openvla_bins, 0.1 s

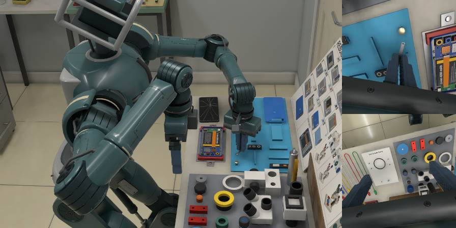R 20 89 1155, 6 82 57, 10 -58 81, 110. L 232 107 1602, 6 82 57, -83 -28 48, 5. Base. Camera 1061, -6 -82 -57

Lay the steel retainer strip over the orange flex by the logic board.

128 128 128 128 128 128 255 118 126 131 129 150 142 15 128 128 128
